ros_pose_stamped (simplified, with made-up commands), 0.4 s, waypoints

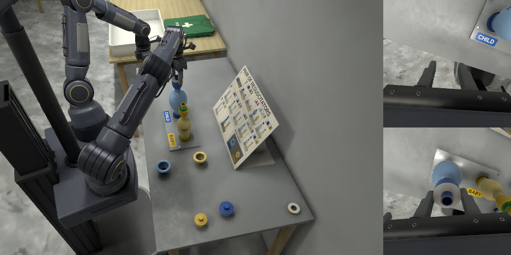R 494 209 969, 0 0 -100, 17 -98 0, 50. L 402 380 941, 0 0 -100, 0 -100 0, 42. Base. Camera 94 -796 1749, 30 63 -72, 90 -44 -1
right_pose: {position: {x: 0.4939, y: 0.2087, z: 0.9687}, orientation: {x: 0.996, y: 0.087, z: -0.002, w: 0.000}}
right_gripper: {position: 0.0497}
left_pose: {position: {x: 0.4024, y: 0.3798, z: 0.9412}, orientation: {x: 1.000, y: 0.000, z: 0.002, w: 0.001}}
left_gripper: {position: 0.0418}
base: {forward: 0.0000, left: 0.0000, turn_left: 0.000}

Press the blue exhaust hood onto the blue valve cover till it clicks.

right_pose: {position: {x: 0.4934, y: 0.2091, z: 0.9671}, orientation: {x: 0.996, y: 0.087, z: -0.002, w: 0.000}}
right_gripper: {position: 0.0371}
left_pose: {position: {x: 0.4022, y: 0.3804, z: 0.9415}, orientation: {x: 1.000, y: 0.000, z: 0.003, w: 0.000}}
base: {forward: 0.0007, left: 0.0006, turn_left: -0.001}
